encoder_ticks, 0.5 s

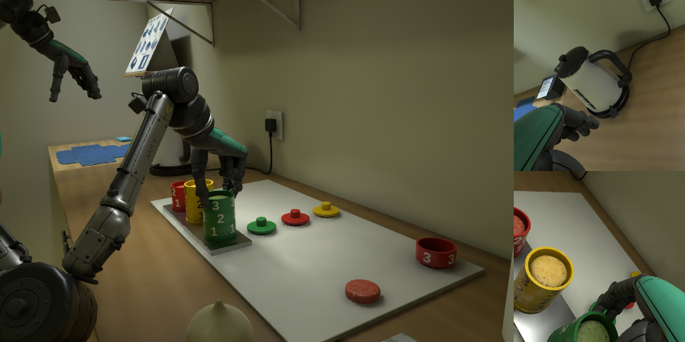R joints -1 51 46 127 62 -100 9, 384 -447 97, -1 0 -100, 100 -8 -1, 49, tips 14 14 124, 23 78 125, 6 79 125, -10 43 56, -22 42 51. L joints 121 29 -74 107 81 -102 75, 453 20 272, 0 0 -100, -100 0 0, 96, tips 15 12 123, 21 -106 124, 4 -106 125, -13 -107 122, -28 -104 102. Torso joints 223. Base. Camera -148 -856 305, 83 51 -24, 51 -86 -4
2031,2623,2575,3496,2754,907,2155,49,14,14,124,23,78,125,6,79,125,-10,43,56,-22,42,51,3430,2378,1211,3260,2966,882,2899,96,15,12,123,21,-106,124,4,-106,125,-13,-107,122,-28,-104,102,223,0,0,2048

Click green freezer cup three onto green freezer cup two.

2041,2635,2575,3492,2762,898,2162,52,14,13,124,23,80,125,5,80,125,-10,43,56,-21,42,51,3430,2379,1211,3261,2966,883,2899,96,15,12,123,21,-106,124,4,-106,125,-13,-107,122,-28,-104,102,223,0,0,2048
